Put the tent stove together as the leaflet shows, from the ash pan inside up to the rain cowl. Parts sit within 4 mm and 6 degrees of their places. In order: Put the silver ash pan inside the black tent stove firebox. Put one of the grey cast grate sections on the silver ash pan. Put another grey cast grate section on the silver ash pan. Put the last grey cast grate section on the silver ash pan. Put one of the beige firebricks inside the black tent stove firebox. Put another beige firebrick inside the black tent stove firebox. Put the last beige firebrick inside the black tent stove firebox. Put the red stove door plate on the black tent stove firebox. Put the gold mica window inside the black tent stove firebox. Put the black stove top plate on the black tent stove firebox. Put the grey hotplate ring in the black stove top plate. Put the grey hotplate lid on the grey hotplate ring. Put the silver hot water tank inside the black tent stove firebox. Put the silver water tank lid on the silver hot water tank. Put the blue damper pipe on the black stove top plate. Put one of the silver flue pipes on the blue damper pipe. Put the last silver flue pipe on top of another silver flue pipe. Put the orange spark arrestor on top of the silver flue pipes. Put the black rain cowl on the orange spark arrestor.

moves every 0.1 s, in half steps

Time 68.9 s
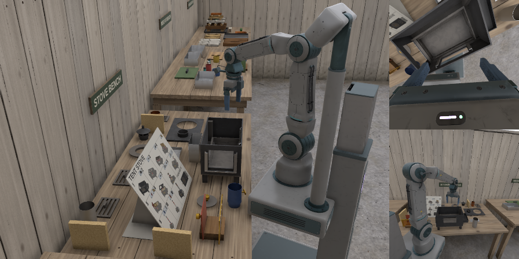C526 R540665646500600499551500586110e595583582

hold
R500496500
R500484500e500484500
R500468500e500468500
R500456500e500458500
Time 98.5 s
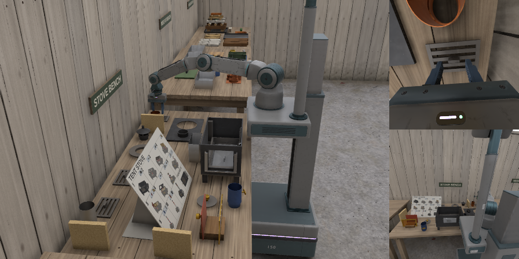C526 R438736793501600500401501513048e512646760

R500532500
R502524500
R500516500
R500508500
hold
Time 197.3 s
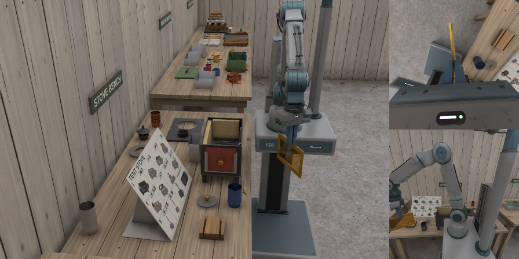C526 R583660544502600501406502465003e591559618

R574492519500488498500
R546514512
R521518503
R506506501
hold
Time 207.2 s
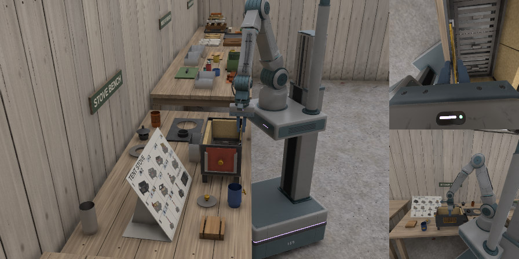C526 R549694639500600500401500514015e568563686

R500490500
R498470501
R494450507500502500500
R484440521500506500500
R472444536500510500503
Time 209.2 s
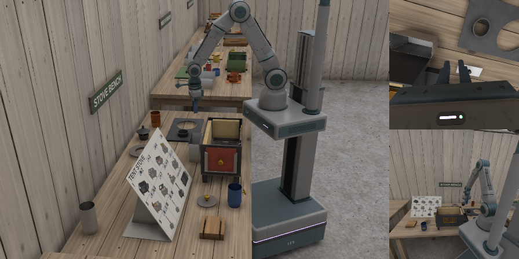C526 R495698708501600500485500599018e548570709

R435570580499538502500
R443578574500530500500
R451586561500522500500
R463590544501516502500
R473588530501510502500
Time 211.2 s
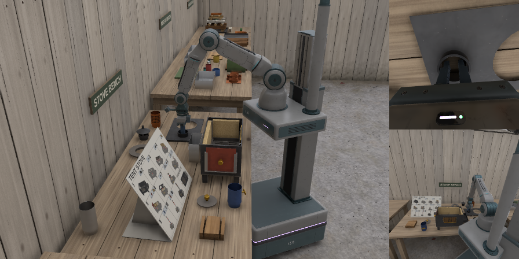C526 R479742728501600500514500599018e516605721

R500502500
hold
R500502500
hold
R500494500
R500482500
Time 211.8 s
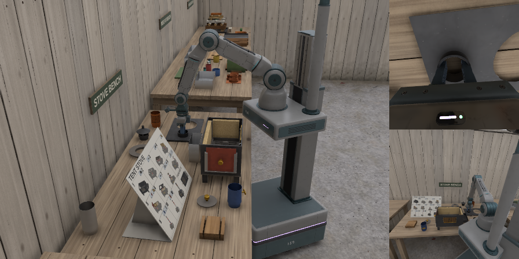C526 R479743728501600500514500599031e516605721

R502460501
R502436501502498501500
R504412501504496501500
R509400498506494500500
R518398496508492500500
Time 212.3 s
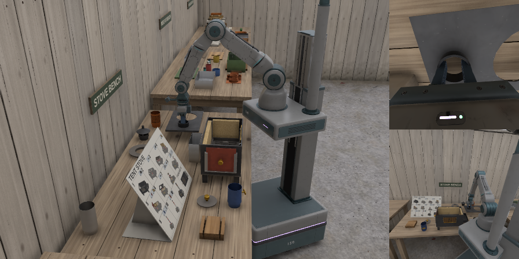C526 R480724727500600497511503599031e524593723

R522402494508488500500
R525410490506482500500
R529418491506480500500
R534424488506474500500
R537428485508470502500
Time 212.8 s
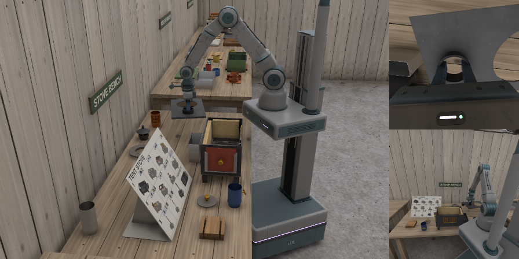C526 R488704724501600496491504600031e539577721

R538436483508466502500
R538446483508466502500
R535452485506464502500
R533458484506464502500
R532462482508464502500
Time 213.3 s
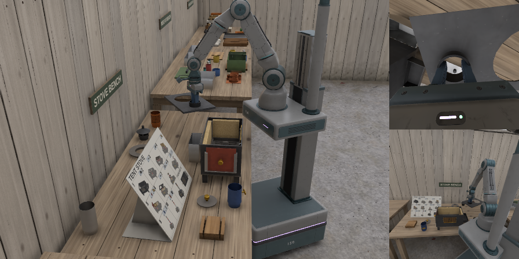C526 R498693718501600495458505591031e553567720

R530466481508464502500
R527468482507464504500
R527472484507464504500
R525474484507464504500
R525474484505464503500
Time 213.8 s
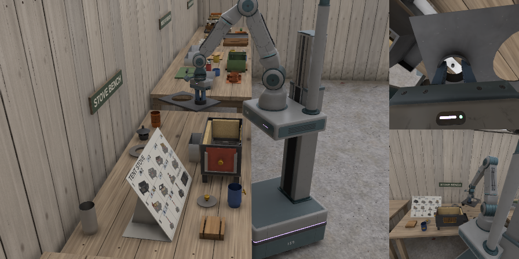C526 R505688713502600495428505570031e561563718

R524476481505464505500
R523478483507464506500
R521480483507464506500
R519480482504464507500
R520482480502464507500
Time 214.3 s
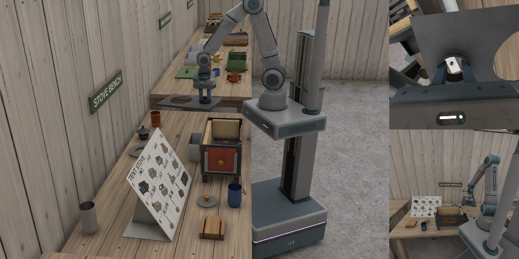C526 R511685708504600495408505539031e567561717

R520482480502464507500
R518482480504464507500
R517482482504466507500
R511486489502480507500
hold
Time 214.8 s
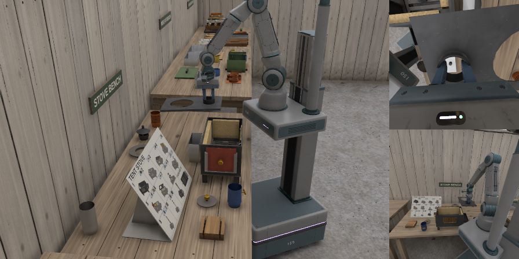C526 R515683703506600496401506512031e571559715

R497490503502502509500
hold
hold
R506488491500484508500
R513486481500468508500
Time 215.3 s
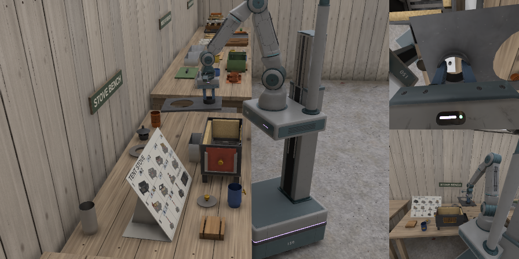C526 R516682702506600496400506505031e571559715

R517484474500462508500
R517484476500462508500
R514486477500462508500
R514486477498464508500
R515486475498464508500
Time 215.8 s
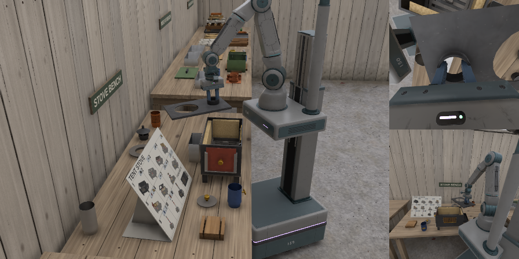C526 R521681695507600498405506468031e574558713

R513484474498464508500
R514484473498464508500
R514486473498464506500
R514488471497464505500
R513488468494464507500
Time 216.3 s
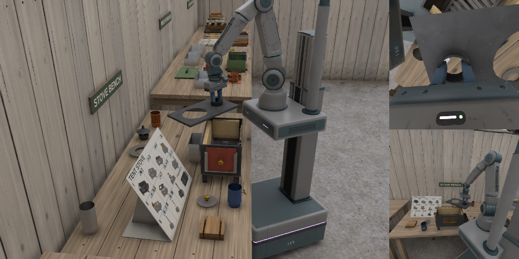C526 R525680688509600501423507436031e576558711

R513486468494464507500
R513486466495464505500
R511488466495464505500
R510490461495464505500
R511490459495464505500
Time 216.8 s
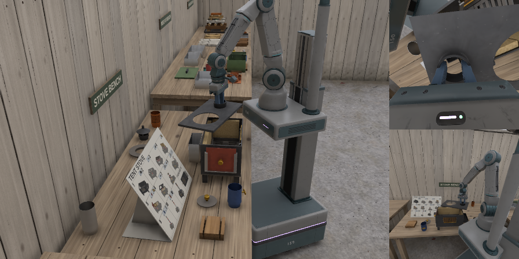C526 R528679679509600504451508413031e577558709

R512490456493464504500
R510492453493466504500
R511496451493468504500
R508502453491472502500
R507506458491476502500e481504503
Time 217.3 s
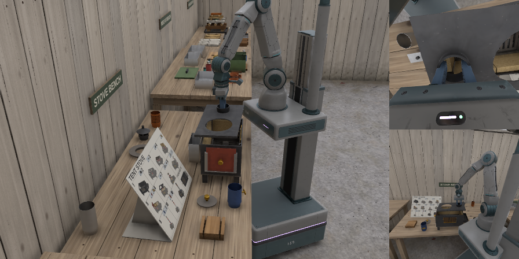C526 R531680667507600506480508402031e573559706

R504512468491484502500e478506505
R504516478491492502500
R501514488
R502508494
R501502498
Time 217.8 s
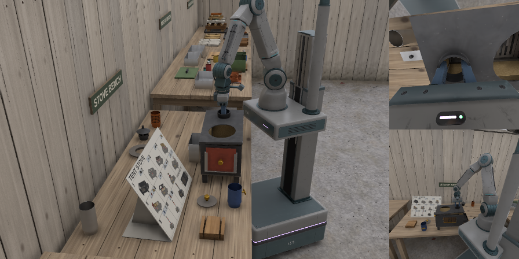C526 R532686664506600507486508401031e565561705

hold
R501492496492498500500
hold
hold
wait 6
R499496498489502501500
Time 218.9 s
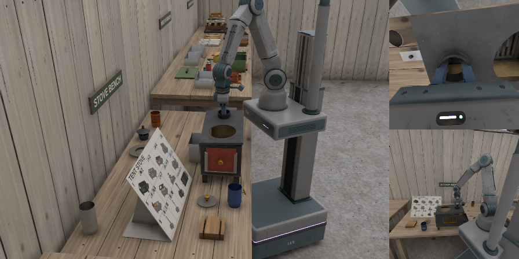C526 R532686664507600507487508401031e564561705

R499500498485502502500
R501504498
R501506496487500501500
R501504496
R502500499
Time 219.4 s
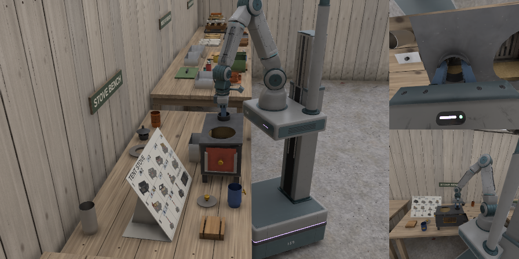C526 R532689664506600503486504401031e563562706

R504498499
R504498499
R502498499491500502500
R501498498491500504500
R501498498490500506500
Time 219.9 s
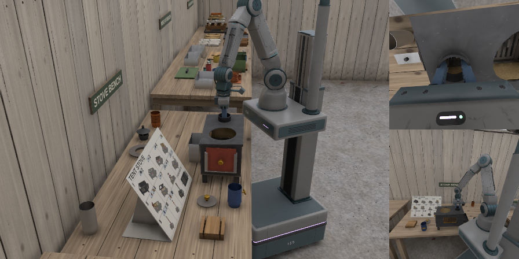C526 R532691665505600502486503401031e562562706

R501498498
R501498498491500504500
R501498496489500503500
R501498496489500503500
R501498496491500504500
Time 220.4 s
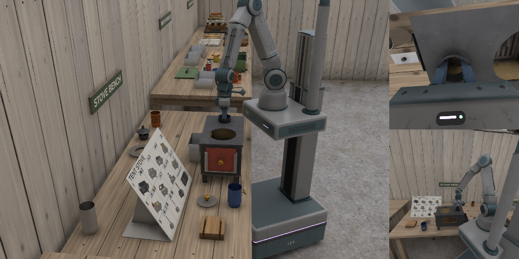C526 R532692665502600501486501401031e563562705

R499500496491500504500
R501500496
R501498498491500502500
hold
hold
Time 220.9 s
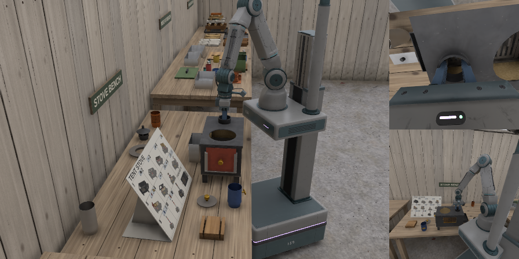C526 R532693665501600500486500401031e562562705

hold
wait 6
R501494496491500502490
hold
R502498501
hold
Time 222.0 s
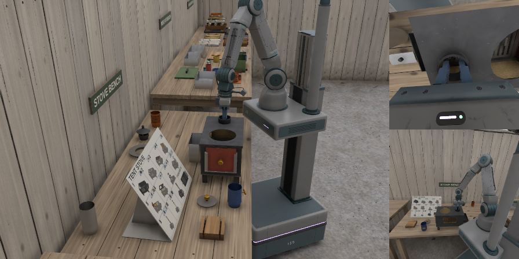C526 R532692664500600497486497401021e563562705

R500500500
R500496500
R500482500
R500458500
R495442503500502500500
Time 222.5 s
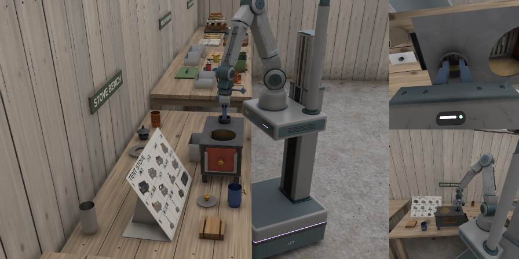C526 R532688664500600496486496401021e568560707

R484440504500504500500
R461456506500510500500
R435480512501520498500
R410504518501530498516
R395522520502538499500
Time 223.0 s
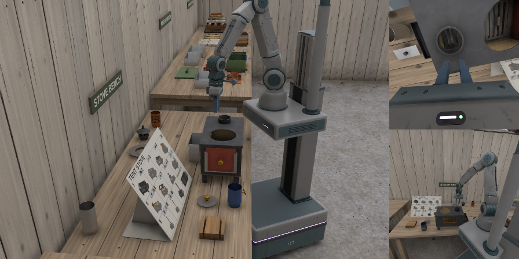C526 R519680667500600497471497404032e568560709

R393534521502546501500
R395542520502550501500
R399544521502550501500
R402546519502552501500
R402548517502554501500
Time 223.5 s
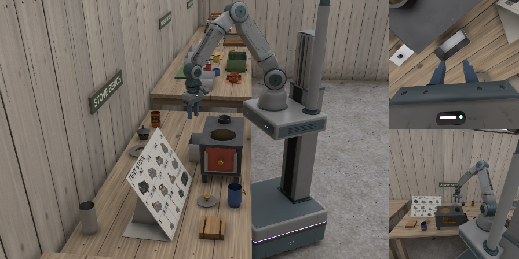C526 R492690672500600499432499426037e545572709

R404550518502554501500
R404550518500554500500
R407550517499552502500
R407552517502552501500
R405554516502552501500
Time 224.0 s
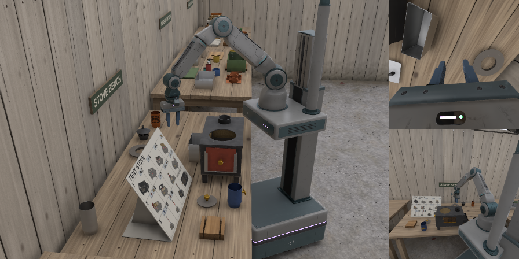C526 R466704677500600500405500467037e526588705

R402556517500550500500
R404558520500548500500
R402560519500546500500
R401566515499542502500
R407570517499536502500
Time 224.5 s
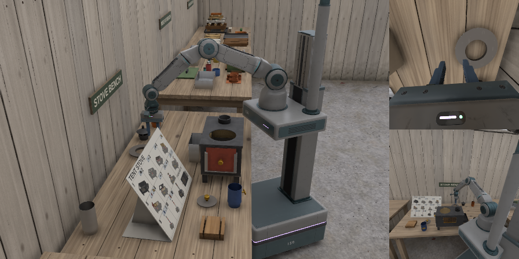C526 R440720682501600500401501511037e510614702

R415570517500528500500
R435564510500520500500
R459556506499512502500
R479536503
R491516502499502502500
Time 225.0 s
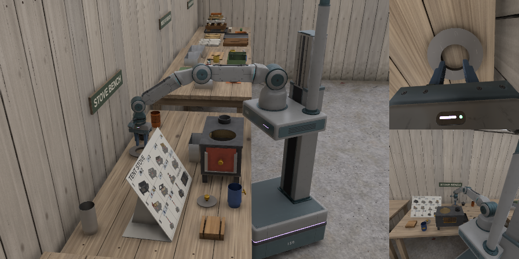C526 R425735685501600500404501527037e504643700

R498502499
hold
hold
R500520500
R500538500
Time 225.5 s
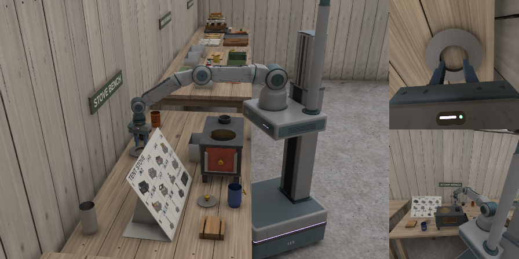C526 R424737685500600500404500528037e504644700

R500542500
R500528500
R500514500
R500506500500500500533
R500502500
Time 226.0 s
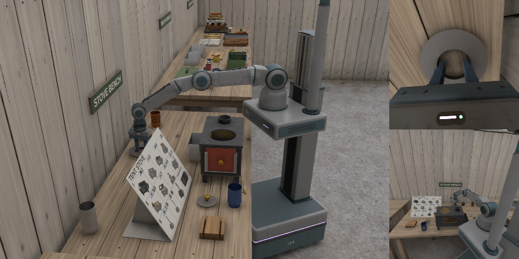C526 R424744685501600500404501527045e504650699

R500502500
hold
R500500500
R501480498
R505452497
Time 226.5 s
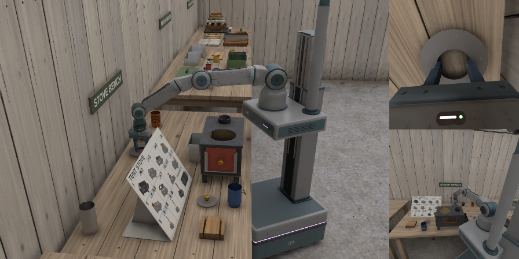C526 R425742685501600500404501527051e504649699

R520418489
R539402479
R559400466
R575404458500502500500
R587410453
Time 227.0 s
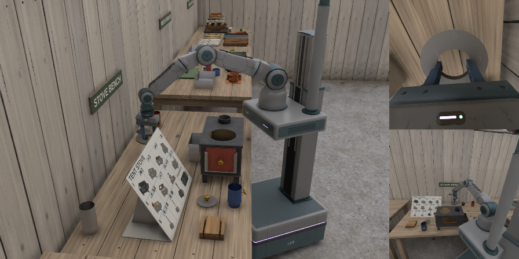C526 R439719677500600500404500528051e509618698

R592418450501504498500
R594424449
R597428445500504500500
R599432446
R600434444500504500500
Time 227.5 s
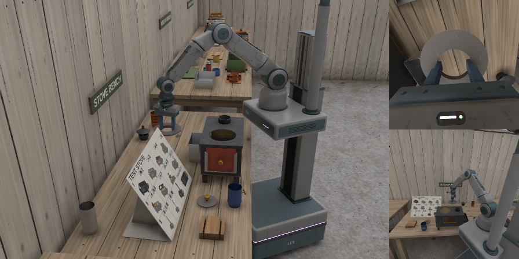C526 R465701663500600500405500532051e526591692

R600438444
R602440444501504498500
R602442442499504498500
R602442442498504499500
R604446443500504500500
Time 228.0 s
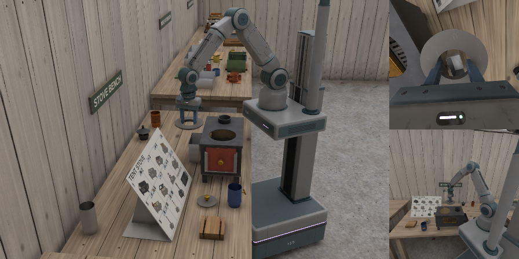C526 R492687648500600500407500536052e546574688

R607450441
R607458440501504498500
R605466439
R597480445500502500500
R585498452500502500500
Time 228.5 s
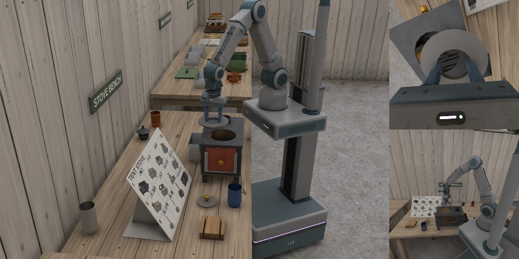C526 R519679633500600501408500538052e563566684

R563520465
R542536476
R522540489
R507532496
R502514501
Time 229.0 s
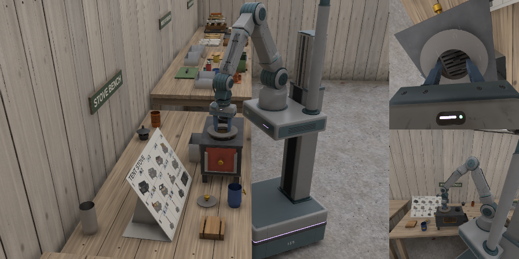C526 R527689628500600501408500539052e562568679

hold
R501494502
hold
hold
hold
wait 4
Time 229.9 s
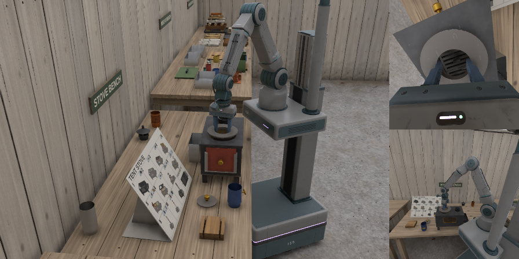C526 R527689628501600501408500539052e562568679

R500500500
R501506502
R501508502
R500506500
R500506500
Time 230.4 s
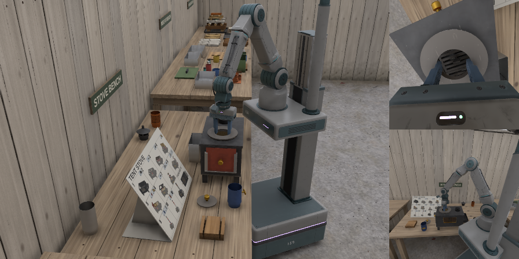C526 R527692628501600501408500539052e561569678

R500506500
R502506501
R500506500
hold
hold
hold
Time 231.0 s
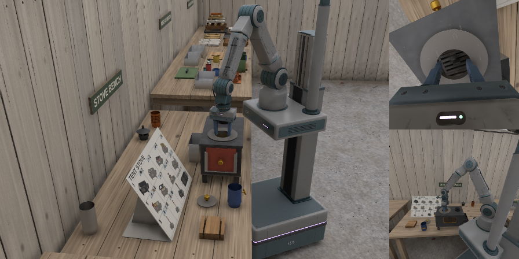C526 R527694629501600501408500539052e560570676

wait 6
R500498500500500500490
hold
hold
hold
hold
R502496501
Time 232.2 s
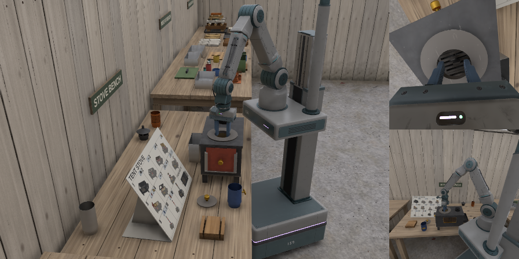C526 R527693629500600501408500539042e560570676

R500482500
R500462500
R495452486500502500500
R487454461
R477470432500504500503
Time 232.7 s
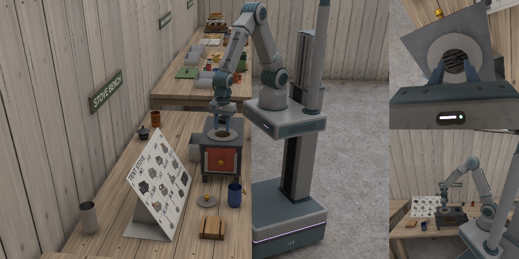C526 R526684625500600501408500539042e563568678

R466490404500506500500
R459510388500508500500
R457522381500510500500
R460534386500510500500
R463548397498510499500
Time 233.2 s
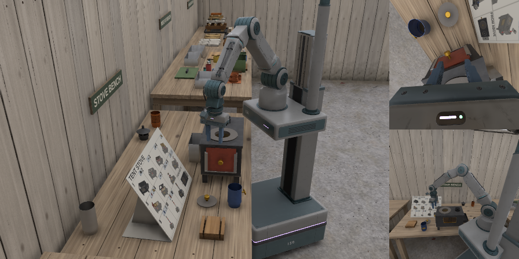C526 R515687596501600501411500546045e553583660

R468564409498508501500
R471578422498506501500
R476594436499504502500
R480610449
R487616463
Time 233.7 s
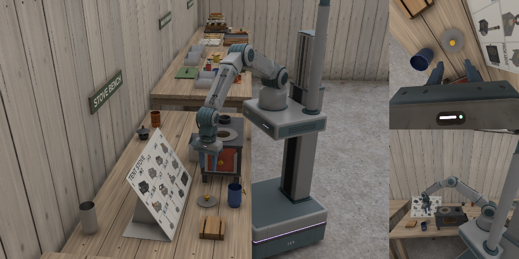C526 R508709576500600501414500551045e546608642

R492614477498502499500
R495598488
R497572497
R500542500
R499518502
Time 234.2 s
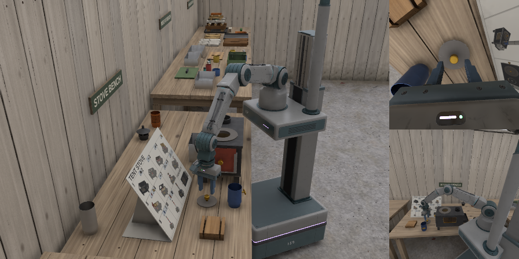C526 R507732573501600501414500551045e543625636

hold
hold
hold
R502516501
R502532501
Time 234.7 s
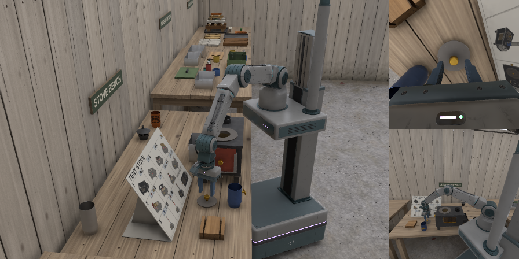C526 R507734573501600500414500551045e543626636

R502538501
R500530500
R499524502
R500518500500500500486
R500508500
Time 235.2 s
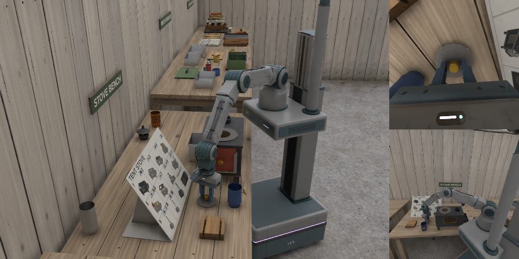C526 R507741573501600501414500551031e542631635

hold
hold
R500500500500500500470
hold
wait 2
R500496500
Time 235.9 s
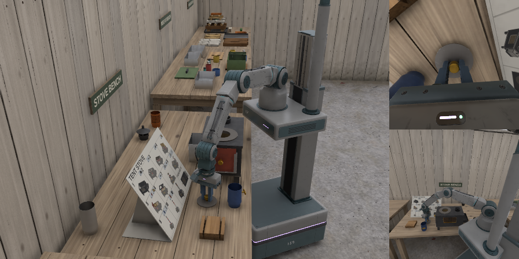C526 R507741573501600501414500551021e542632635

R500472500
R500440500
R499400502
R501374504
R503362513
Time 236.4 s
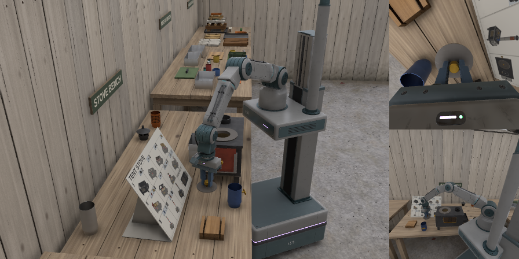C526 R507719574501600500414500552021e544618638

R508362523
R514370539500502500500
R521380553
R527398571500504500500
R531414587500506500500
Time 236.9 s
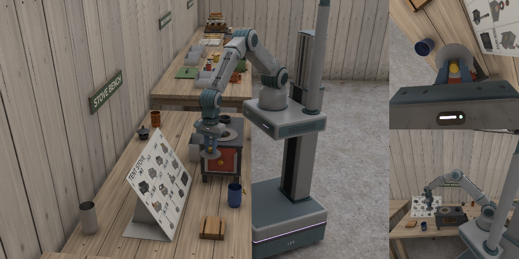C526 R512689587500600500416500554021e551591652

R536434605500508500500
R539450616502508501500
R543466625502508499500
R543478625501508498500
R539494612500508500500
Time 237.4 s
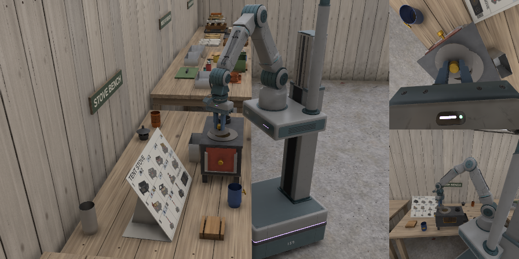C526 R523679619500600500420500560021e563569674

R532508589
R519524555502502499500
R508530525
R502522507
hold
